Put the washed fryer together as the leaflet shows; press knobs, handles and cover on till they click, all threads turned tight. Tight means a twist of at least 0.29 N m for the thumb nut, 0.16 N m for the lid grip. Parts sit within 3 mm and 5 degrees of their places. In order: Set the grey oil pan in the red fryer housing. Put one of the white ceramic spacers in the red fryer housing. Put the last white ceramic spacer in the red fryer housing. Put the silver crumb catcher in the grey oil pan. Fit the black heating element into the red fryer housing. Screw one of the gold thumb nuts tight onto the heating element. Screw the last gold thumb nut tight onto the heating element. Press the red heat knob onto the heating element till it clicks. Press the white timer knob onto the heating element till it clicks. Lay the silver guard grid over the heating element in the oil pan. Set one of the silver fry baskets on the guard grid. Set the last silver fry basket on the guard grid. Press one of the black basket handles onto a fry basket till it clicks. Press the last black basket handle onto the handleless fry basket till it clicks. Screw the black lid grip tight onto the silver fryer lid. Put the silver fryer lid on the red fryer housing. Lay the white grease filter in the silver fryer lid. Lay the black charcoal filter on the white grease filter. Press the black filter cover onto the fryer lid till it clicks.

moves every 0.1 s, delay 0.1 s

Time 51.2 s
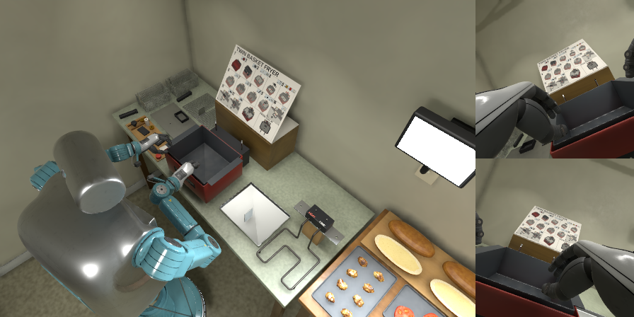C552 R449780460517575563570445546024t515527625i522567626m505566625e471774364 L418780491559578523452556433024t515472624i521434625m504433625e310758438

hold
R500500500
hold
R503497498499498500500 L502500498500500502500t500506500i500494500m500494500
R509492494498496501500 L506498494500500504500t500511500i500489500m500490500
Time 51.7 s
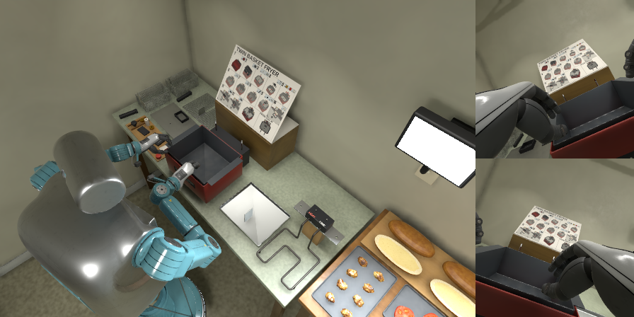C552 R449780460517575563570446546024t515527625i522567626m505566625e471774364 L418780491559578523452556433024t515472624i521434625m504433625e310758438

R519484488495493502500 L513496487499500508500
R529476481492488502500e542489484 L521496478497500514500
R537472475490484502500e555482478 L526498472497501519500
R541473472490482501500e559475473 L529503469497502521500
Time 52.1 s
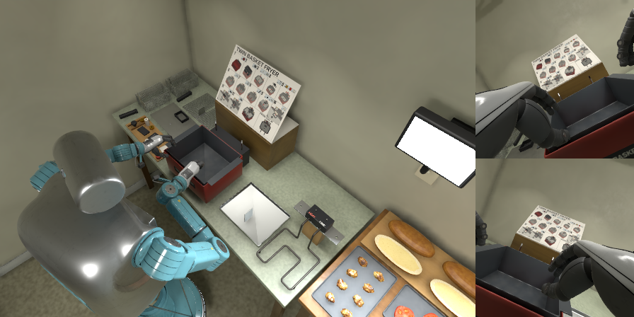C552 R456774455509580559566451557024t515527625i522567626m505566625e481772359 L423779486549585521446549432044t515482624i521423625m504424625e315758442

R542477471489482500500e558468468 L529510469498501521500
R542480470488481500500e556459463 L527517471499501519500
R542482470488481499500e551453459 L519517479499501514500
R542483469488481498500 L508510490499500507500
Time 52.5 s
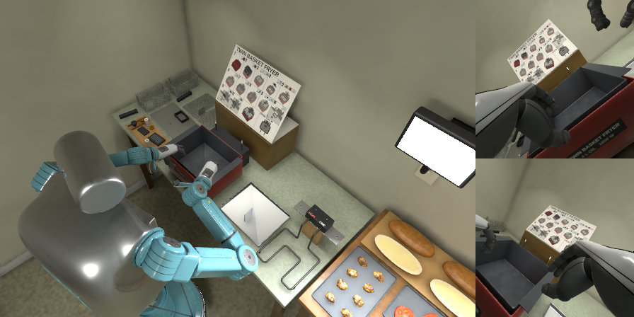C552 R473764442494588546548462579024t515527625i522567626m505566625e506759346 L434783473523596518433529432045t515483624i521423625m504423625e335763447

R541482470488481497500
R541482470488481497500 L499500500
R542483470488481496500
R542483469489481495500
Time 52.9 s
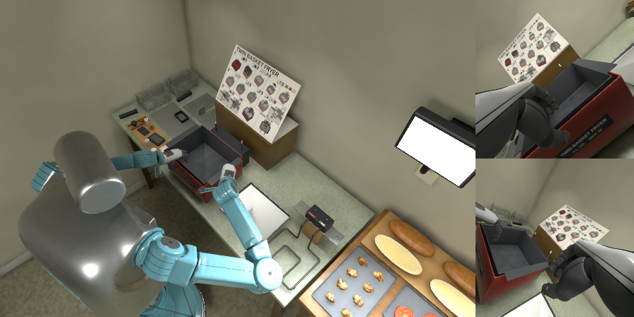C552 R491756428488595528522475594024t515527625i522567626m505566625e521737328 L435786470517597518431524432045t515483624i521423625m504423625e340765447

R541484469489480494500
R541488469490480493500
R541493469490480492500
R541499469491480492500
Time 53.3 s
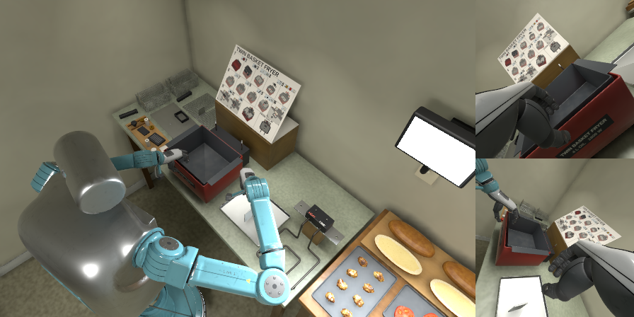C552 R509750414492599510493489599024t515527625i522567626m505566625e523723317 L435786470517597517431524431045t515483624i521423625m504423625e339765447

R532502476494484493500
R515502488497492496500
R503501496
hold
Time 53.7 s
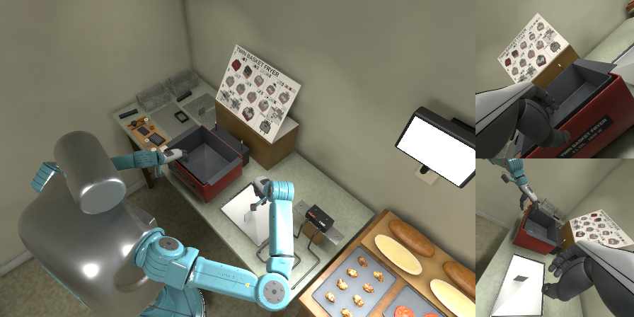C552 R522750404499600501471499596024t515527625i522567626m505566625e523720313 L435786470517597517431524431045t515483624i521423625m504423625e339765447

hold
L501503500
L501508500
L500515500
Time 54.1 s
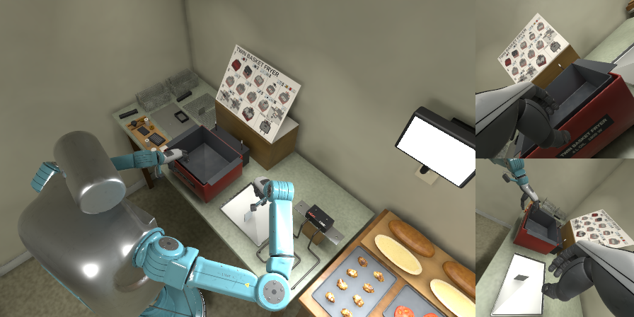C552 R522750404500600500471500596024t515527625i522567626m505566625e523720313 L435786470517597517431524431045t515483624i521423625m504423625e339765447

L500519500
L499519499
L498516497500501500500
L496510496
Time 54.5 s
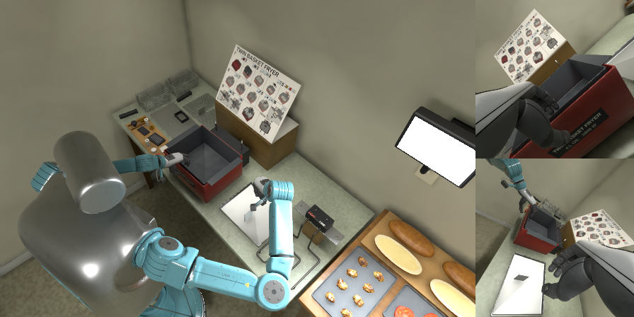C552 R522750404500600500471500596024t515527625i522567626m505566625e523720313 L436793470517597517431524431045t515483624i521423625m504423625e338767445

L496504496e494498500
hold
Li500501500
hold
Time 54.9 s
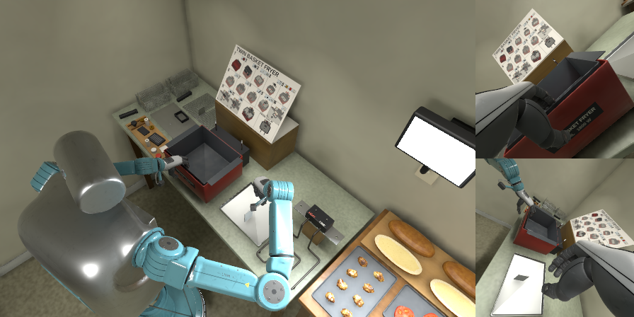C552 R522749404500600500471500596024t515527625i522567626m505566625e523720313 L434796469517597517431524432046t515483624i521422625m504422626e336766444

R500500500 Li500502500
hold
L499500499m500502499
L498500498i500502500
Li500503500
hold
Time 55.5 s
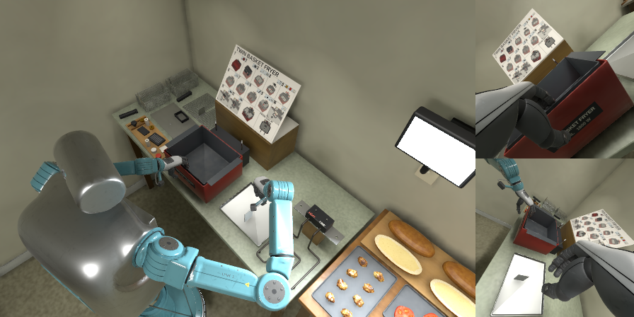C552 R522750404500600500471500596024t515527625i522567626m505566625e523720313 L434796468517597517431524432046t515483624i521422626m504422625e336766444

Lm500502500
hold
hold
hold
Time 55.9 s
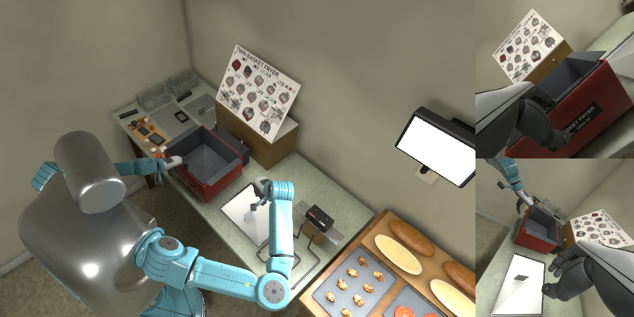C552 R522750404500600500471500596024t515527625i522567626m505566625e523720313 L434796468517597517431524432044t515483624i521424626m504424625e336766444

hold
L501500501
L502498502i500500499m500499500
L502491503i500499500
L502484503
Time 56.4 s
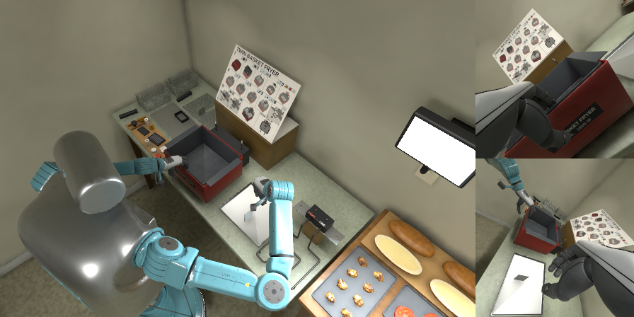C552 R522750404500600500471500596024t515527625i522567626m505566625e523720313 L434795469517597517431524432044t515483624i521425625m504424625e336766444

L502478501
L501476500
L500484500
L500494500
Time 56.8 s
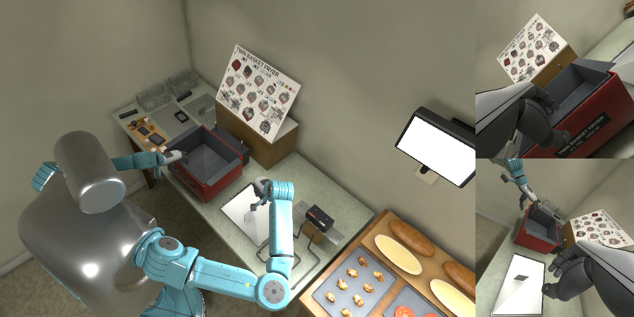C552 R522750404500600500471500596024t515527625i522567626m505566625e523720313 L435786469517597517431524432045t515483624i521423626m504423625e338765447

L500499500
hold
L501499501
L505494505501500499500
L511489511502500498500
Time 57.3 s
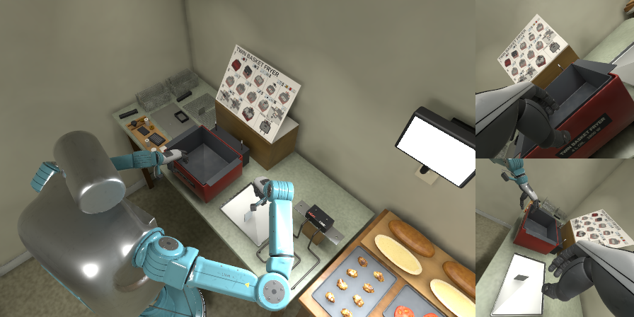C552 R522750404500600500471500596024t515527625i522567626m505566625e523720313 L435786469517597517431524432045t515483624i521423626m504423625e339764447

L521488522503500496500
L531489531505500494500
L536496537506500494500e527495507
L538503539507500493500e528496505
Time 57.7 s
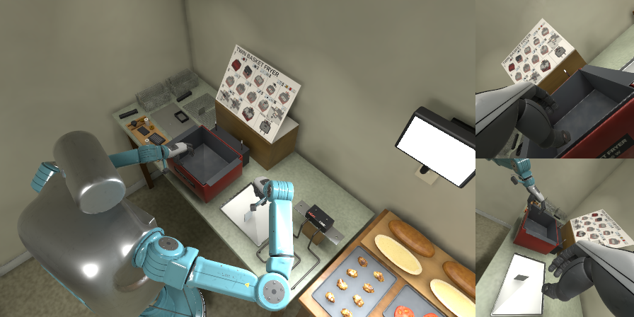C552 R522750404500600500471500596024t515527625i522567626m505566625e523720313 L444781478522595521432531433045t515483624i521424626m504423625e346763450

L538508539507500493500e529497502
L538511538507500493500e532498499
L537514537507500493500e534497497
L534516534506500494500e534497496
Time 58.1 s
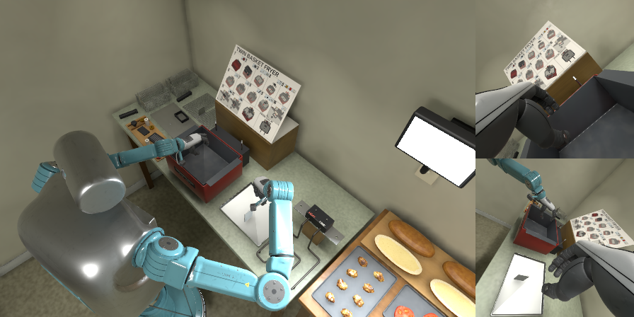C552 R522750404500600500471500596024t515527625i522567626m505566625e523720313 L460783495531590530436543437045t515483624i521423626m504423625e358761451

L521512521504500496500e523498496
Le508500498
hold
hold
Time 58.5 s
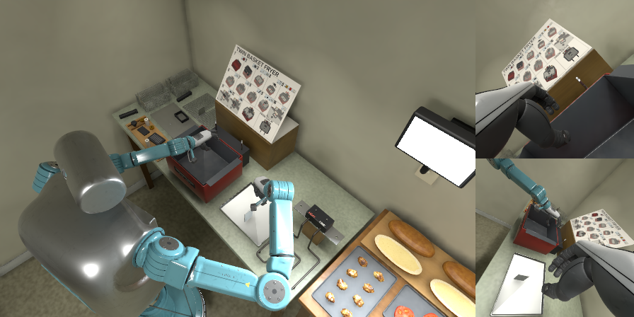C552 R522750404500600500471500596024t515527625i522567626m505566625e523720313 L470788504536587535438550439045t515483624i521423626m504423625e368760450

L501504500
L501508500
L500514500
L500519500
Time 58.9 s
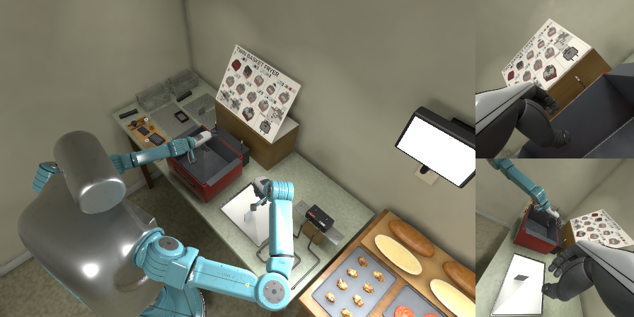C552 R522750404500600500471500596024t515527625i522567626m505566625e523720313 L470789504536586535439550439045t515483624i521423626m504423625e368761449

L501520500
L502517501
L503510503
L503504504
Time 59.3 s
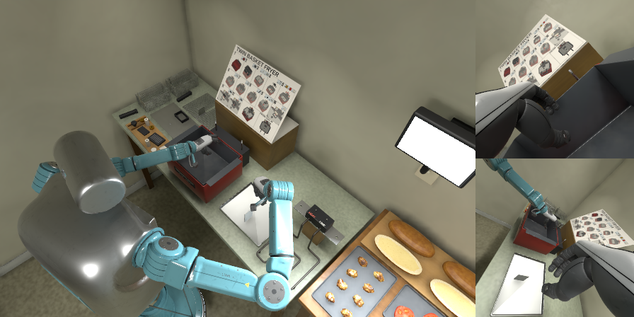C552 R522750404500600500471500596024t515527625i522567626m505566625e523720313 L470797504536586535439550439045t515483624i521423626m504423625e370763447

hold
L501500501
hold
L501500500
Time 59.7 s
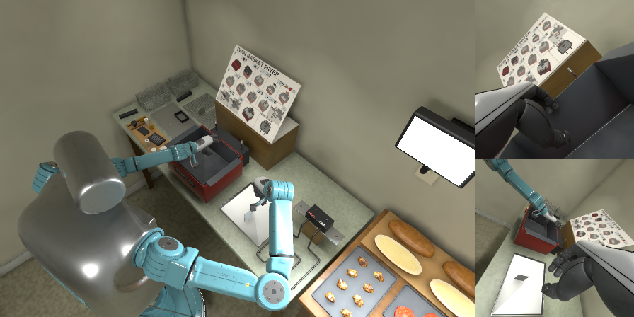C552 R522750404500600500471500596024t515527625i522567626m505566625e523720313 L471798505536586535439550439045t515483624i521423626m504424625e371762446

hold
Lm500499501
L499500499
L498500498m500499500
L498496498
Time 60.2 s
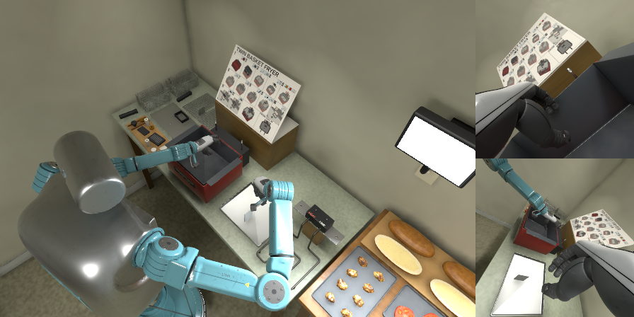C552 R522750404500600500471500596024t515527625i522567626m505566625e523720313 L471798505536586535439550439045t515483624i521424626m504423626e371762446

L498488498
L498480498
L498476499m500501500
L500480500
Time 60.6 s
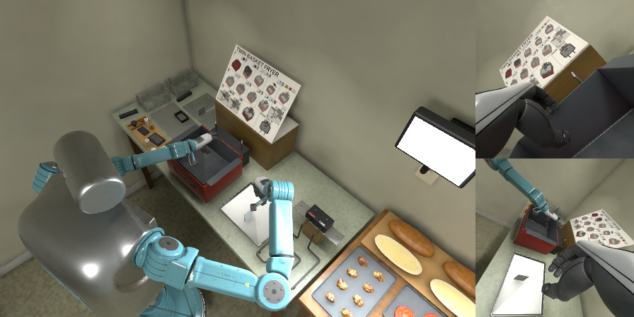C552 R522750404500600500471500596024t515527625i522567626m505566625e523720313 L470792504536586535439550439045t515483624i521424626m504423625e369762448

L500490500
L500498500
L500500500
hold
L496499500t500495500i500504500m500504500
L487497500499499501500t501487498i500509498m500504499
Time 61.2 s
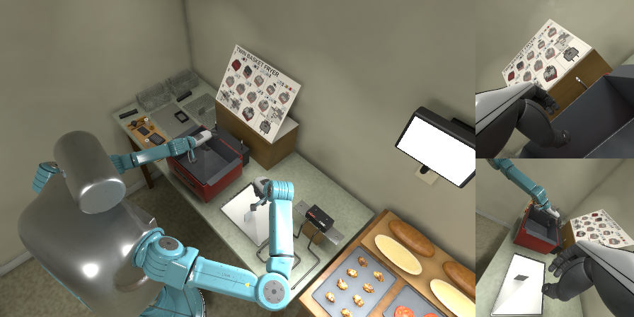C552 R522750404500600500471500596024t515527625i522567626m505566625e523720313 L470788504536586535439550439045t515483624i521423626m504423625e368761449

L473494499498497502500t500498500i500502500m500502500e476500507
L459491498497496503500t501492499i500506499m500503499
L449489498496495504500t502479494i499514497m500509498
L445489498495495504500t500498500i500502500m500501500
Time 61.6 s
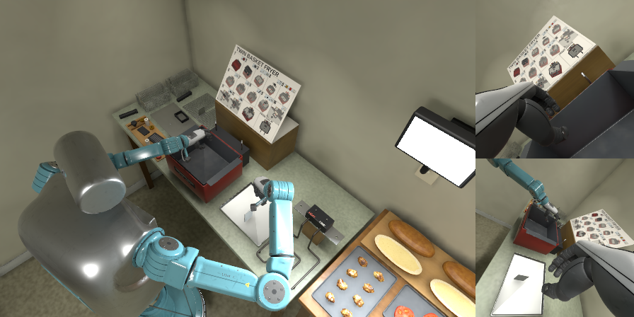C552 R522750404500600500471500596024t515527625i522567626m505566625e523720313 L459785504533588534440547436034t515477624i521429625m504427625e359761451

L445490497495495504500t499508502i500494501m500498501
L445491497495495504500
L445493498495495504500e454487502
L444495498495495504500e453483500
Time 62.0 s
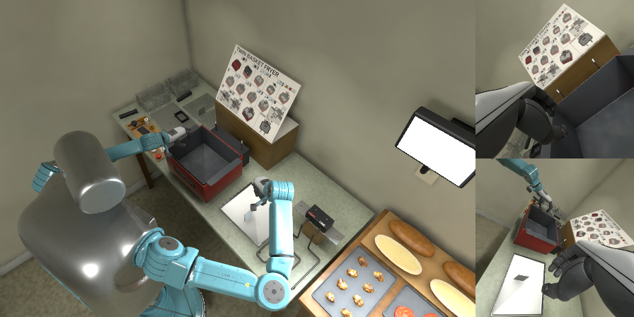C552 R522750404500600500471499596024t515527625i522567626m505566625e523720313 L436781503525592530442539429032t515476624i521429625m504428625e339759453

L444498498495495504500e453481497
L444500498495495504500
L444502498495495504500
L444505498495494504500
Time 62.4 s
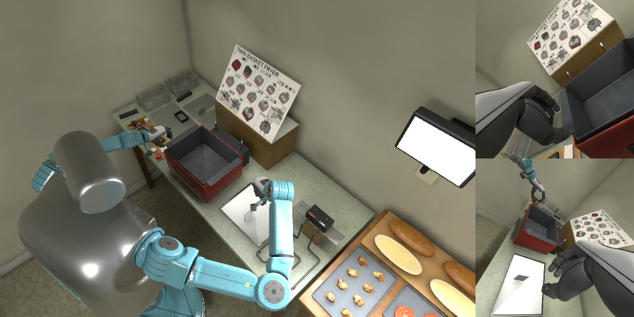C552 R522750404500600500471499596024t515527625i522567626m505566625e523720313 L412780501518595526446531422035t515478625i521428625m504428625e319751452

L445509498495494503500
L446512498495495503500
L446513498495495503500
L445513498494495503500
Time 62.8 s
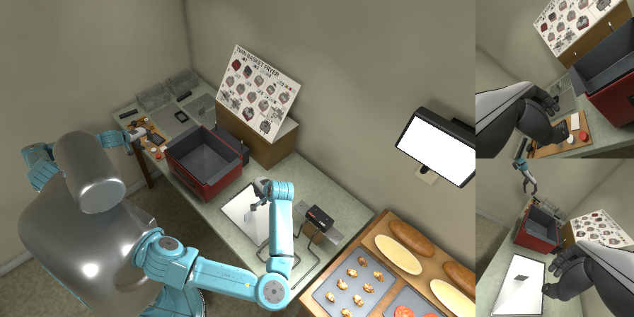C552 R522750404500600500471499596024t515527625i522567626m505566625e523720313 L388784500512597520451523416035t515478625i521428625m504428625e301738446

L445512498494495503500
L446512498495495503500
L446513498495495503500
L446514498494495503500e501448500
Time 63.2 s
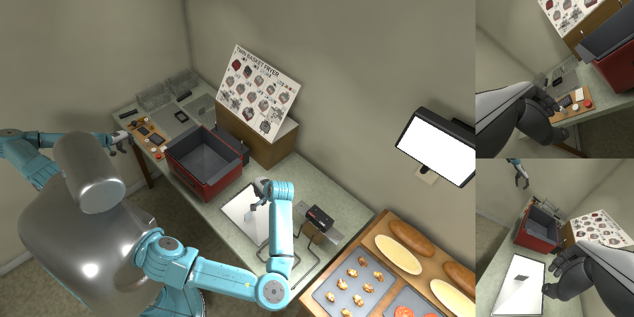C552 R522750404500600500471500596024t515527625i522567626m505566625e523720313 L365789499507599513456515411035t515478625i521428625m504428625e290714444

L446516498494495503500
L446518498495495502500
L447520497495495502500
L449521498495495502500
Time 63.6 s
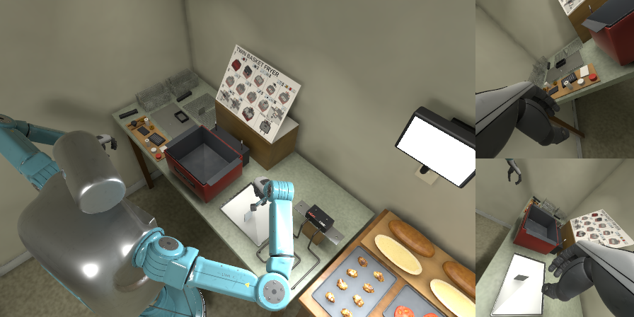C552 R522750404500600500471500596024t515527625i522567626m505566625e523720313 L342796498503600506462506408035t515478625i521428625m504428625e290697443

L461517498496496502500
L480508499
hold
hold
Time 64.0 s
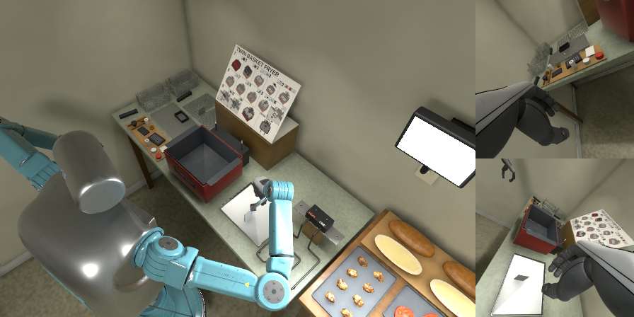C552 R522750404500600500471500596024t515527625i522567626m505566625e523720313 L326802497501600500467500406035t515478625i521428625m504428625e289697441

hold
B502502498
B509507494
B519515487
